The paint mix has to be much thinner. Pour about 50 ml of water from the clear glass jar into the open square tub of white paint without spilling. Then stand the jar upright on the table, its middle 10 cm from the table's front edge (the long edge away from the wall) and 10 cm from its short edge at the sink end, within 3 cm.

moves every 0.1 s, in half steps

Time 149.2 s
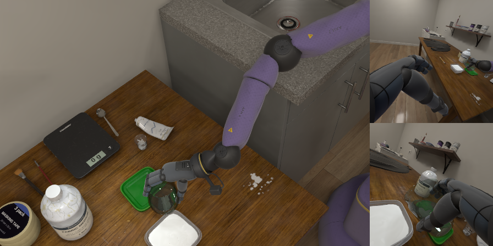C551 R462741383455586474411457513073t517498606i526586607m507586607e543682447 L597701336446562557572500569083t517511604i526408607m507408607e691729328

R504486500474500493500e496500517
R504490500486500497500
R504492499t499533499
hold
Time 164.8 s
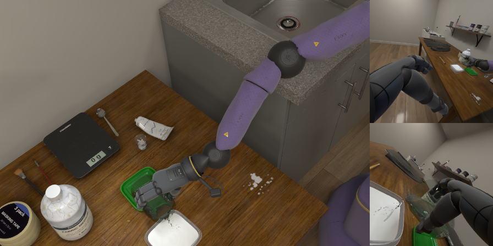C551 R457740379445583491424446464074t517496606i526585607m507585607e544681441 L597701336446562557572500569083t517511604i526408607m507408607e691729328

R503494503503500501500
hold
hold
R503498503494500496500
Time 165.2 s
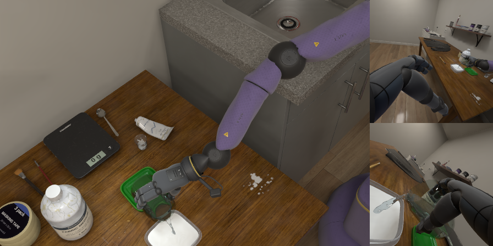C551 R457741379445583491424446464074t517496606i526585607m507585607e544681440 L597702336446562557572500569083t517511604i526408607m507408607e691729328

R502500506486500491500
R501500508477500485500
R500496506471500481500
R500492506469500480500
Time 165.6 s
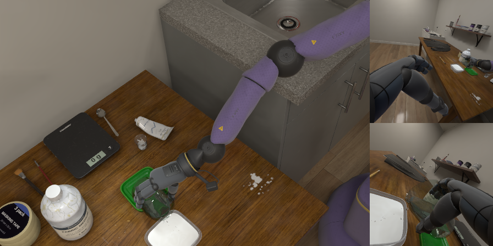C551 R456742379456586475417450473074t517496606i526585607m507585607e544683443 L597702336446562557572500569083t517511604i526408607m507408607e691729328

R503488503468500478500
R504486505468500478500
R505482502471500481500
R505484502480500486500
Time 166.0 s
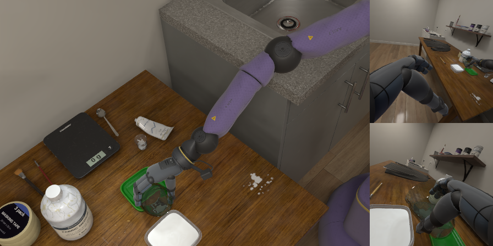C551 R457739379469584456410459484074t517496606i526585607m507585607e543683447 L597701336446562556572500569083t517511604i526408607m507408607e691729328

R504488500491500493500t498529502i500469497m500481500
hold
hold
hold
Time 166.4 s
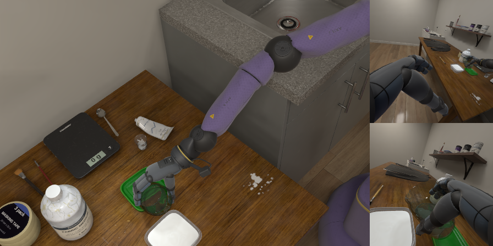C551 R456739379471584454409461485075t516494605i526584607m507584607e543683448 L597702336446562557572500569083t517511604i526408607m507408607e691729328

hold
hold
hold
hold
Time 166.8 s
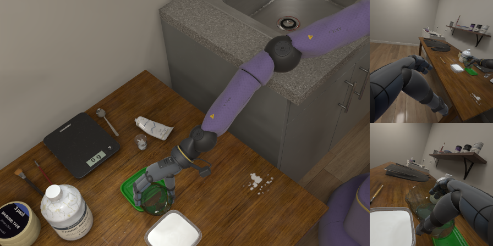C551 R456739379471584454409461485075t516494605i526584607m507584607e543683448 L597702336446562557572500569083t517511604i526408607m507408607e691729328

R505490502492498497500
R505484502486498491500
R507478506480494486500
R511472506474488482500
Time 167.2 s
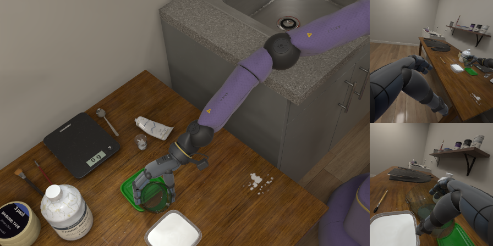C551 R457736379480580443407466486075t516494605i526584607m507584607e543682449 L597702336446562557572500569083t517511604i526408607m507408607e691729328

R518472508475484480500
R526472505475480480500
R534474506477476479500
R541480506479474480500t500530502i500471496m500483499
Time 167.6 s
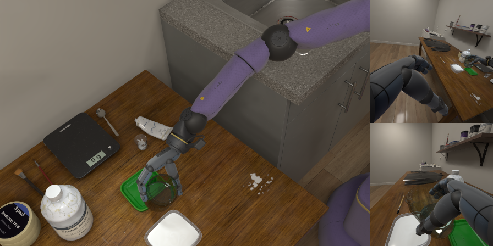C551 R463732380503569428405478476075t516494605i526584607m507585607e541679454 L597702336446562557572500569083t517511604i526408607m507408607e691729328

R550482506482474481500
R560488505484474481500
R569490505486472480500e497502531
R579494504486470480500e500504532
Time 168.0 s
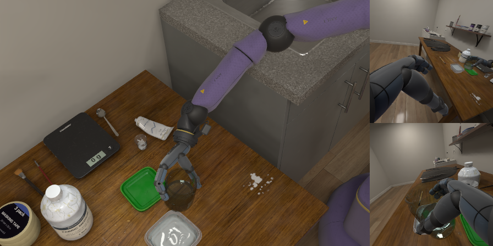C551 R477730380528558423410489459074t516495606i526584607m507584607e541677461 L597702336446562557572500569083t517511604i526408607m507408607e691729328

R588500504488470481500
R597506505491468482500
R603512505493468483500
R607516504494470485500
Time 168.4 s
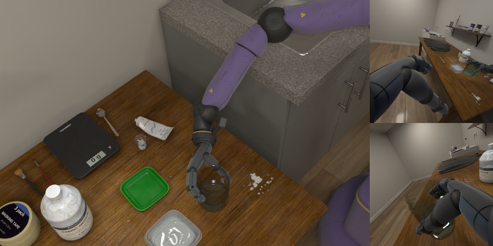C551 R498733382552547429420497440074t516495606i526584607m507584607e541677469 L597701336446562557572500569083t517511604i526408607m507408607e691729328

R607520504496472491500
R607524504498474494500
R605528504499476496500
R600532504500478500500
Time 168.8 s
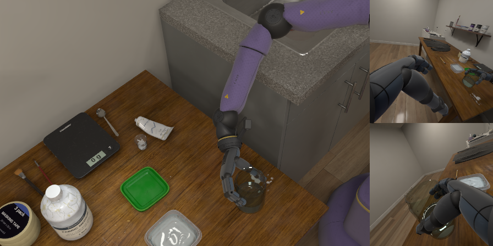C551 R521739383567544440433500426074t516495606i526584607m507584607e542679475 L597701336446562557572500569083t517511604i526408607m507408607e691729328

R598538503500482500500
R589542504500486500500
R568544504
R546538502500496500500
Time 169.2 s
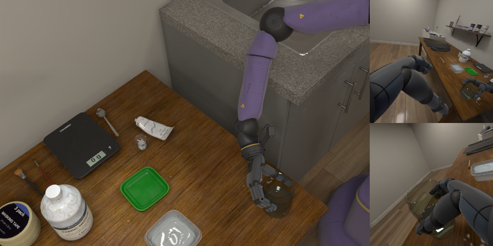C551 R538749384571544445439500420074t516495606i526584607m507584607e544684478 L597701336446562557572500569083t517511604i526408607m507408607e691729328

R526528501
R511514500
R503504501
hold
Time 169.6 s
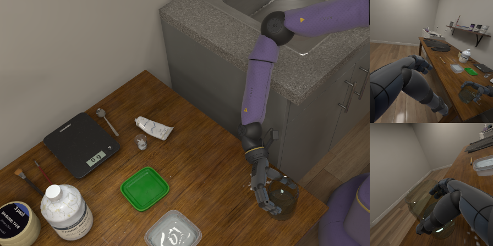C551 R540752383572543446440499420074t516495606i526584607m507584607e544687477 L597701336446562556572500569083t517511604i526408607m507408607e691729328

hold
R503502501t500522503i500477499m500487501
Rt500507501i500492500m500496500
Rt500499500i500501500m500501500
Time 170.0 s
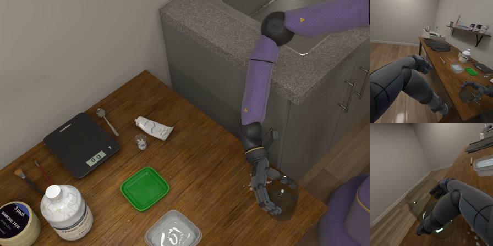C551 R540752383572544446440499420076t517493605i526585607m507585607e544687477 L597701336446562557572500569083t517511604i526408607m507408607e691729328

Rt500498500i500503500m500503500
Rt500496499i500505500m500505500
Rt499494497i500509498m500509498
Rt499495497i500509497m500509497
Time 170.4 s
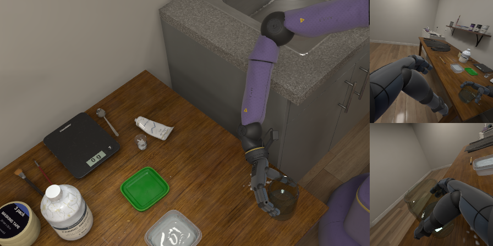C551 R540752384572544446440500420082t517488603i526592606m507592606e544687477 L597702336446562557572500569083t517511604i526408607m507408607e691729328

Ri500505498m500505498
R503496501t500495498i500506497m500506497
R498488505t500491495i500510494m500510494
R491478510t499491495i500509494m500509494
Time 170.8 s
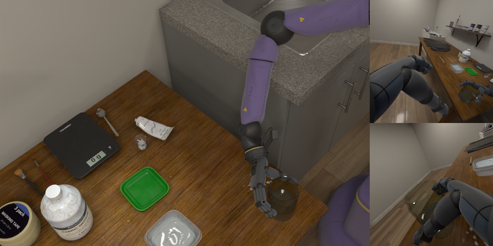C551 R540751384572544446440500420082t516480600i526601602m507601602e544687477 L597701336446562557572500569083t517511604i526408607m507408607e691729328

R481464516501500502500t499494496
R472448522
R467430526503500503500t501499499
R464418529504500505500
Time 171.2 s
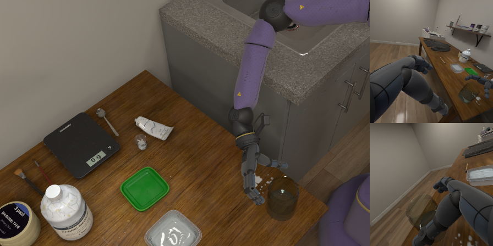C551 R533739389571546447440500420082t516476597i526605599m507605599e543679482 L597701336446562557572500569083t517511604i526408607m507408607e691729328

R466416528504500505500e496440523
R473422524504498505500
R480440514504498505500
R488460509
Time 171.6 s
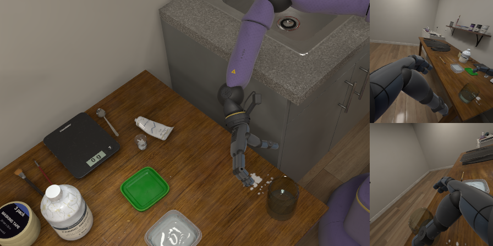C551 R527725393569550448440500420082t517476597i526605599m507605599e544667488 L597701336446562556572500569083t517511604i526408607m507408607e691730327

R496480506501500502500
hold
hold
hold
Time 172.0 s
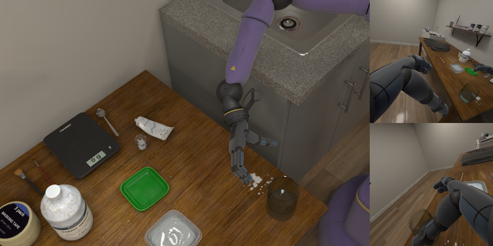C551 R526724394569550448440500420082t517476597i526605599m507605599e544666488 L597701336446562557572500569083t517511604i526408607m507408607e691730327

hold
hold
R501498497
hold
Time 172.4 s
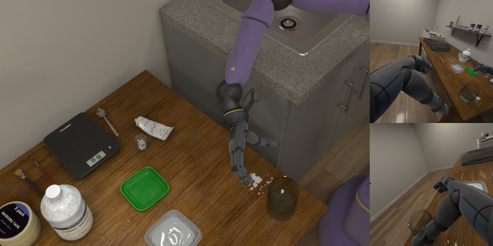C551 R526724394569550448440500420082t517476597i526605599m507605599e544666488 L597701336446562557572500569083t517511604i526408607m507408607e691730327

hold
hold
hold
hold
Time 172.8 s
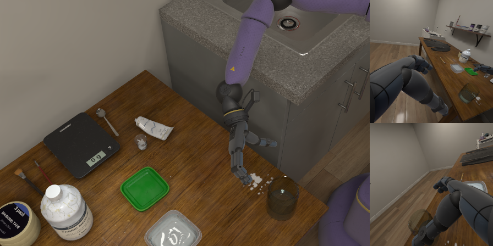C551 R526724393569550448440500420082t517476597i526605599m507605599e544666488 L597701336446562556572500569083t517511604i526408607m507408607e691730327

hold
hold
hold
hold
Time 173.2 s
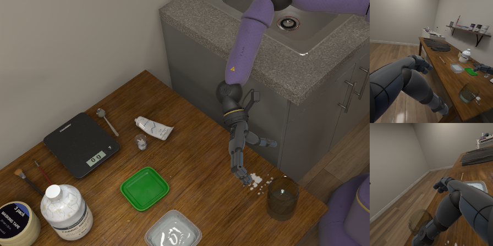C551 R526724393569550448440500420082t517476597i526605599m507605599e544666488 L597701336446562556572500569083t517511604i526408607m507408607e691730327

hold
hold
hold
hold
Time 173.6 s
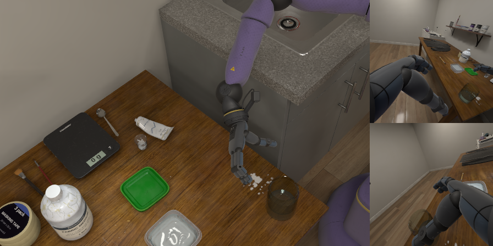C551 R526724393569550448440500420082t517476597i526605599m507605599e544666488 L597701336446562556572500569083t517511604i526408607m507408607e691730327

hold
hold
hold
hold
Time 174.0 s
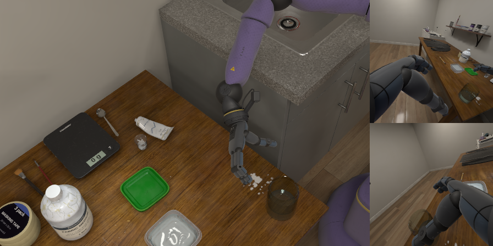C551 R526724393569550448440500420082t517476597i526605599m507605599e544666488 L597701336446562556572500569083t517511604i526408607m507408607e691730327

done
